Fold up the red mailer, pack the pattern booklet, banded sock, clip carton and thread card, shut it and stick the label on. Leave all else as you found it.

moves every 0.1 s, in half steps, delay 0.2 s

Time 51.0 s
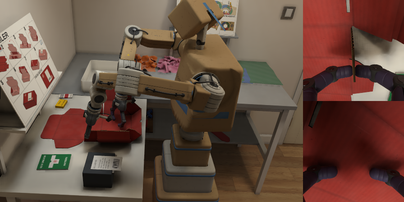C531 R470721558485598490554500416044t500469630i500530630e485624610 L441710519474596507504509400000t500509631i500493632e491618477

Ri500512508 L532482506492500499500t500487490i500520485
L537484502492500499500t500487491e505476510
L542486501490500499500i500521485
L548492501491500497500
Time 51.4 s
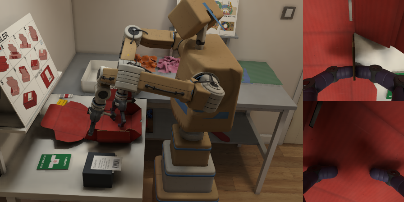C531 R470721558485598490554500416044t500470630i500530630e485624610 L446707520473596502504503400000t500508629i500494630e492614479

L550498502489500496500
L551506500488500498500
Rt500493505 L549512499488500498500
Ri500512507 L548518501488500498500
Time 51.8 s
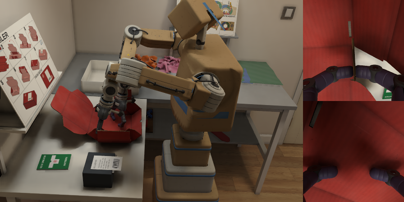C531 R470721558485598490554500416044t500470630i500530630e485624610 L455706520473596495504496400000t500508629i500494630e492611482

L542522499489500496500
Rt500493505i500513507 L534522499491500497500
L525520500492500497500
Rt500492505 L519516500
